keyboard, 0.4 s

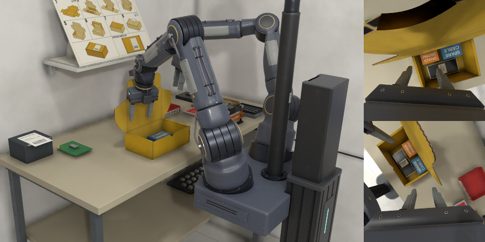R -4 522 1818, -17 98 -7, -42 0 91, 40. L -148 595 1639, -13 97 19, 87 1 50, 63. Base. Camera 1604, 1 35 94, 100 -2 0

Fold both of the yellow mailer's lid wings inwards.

R> a31 f1 w33 k1 q22 j1 L> a44 r67 s40 k2 e43 l1 x23
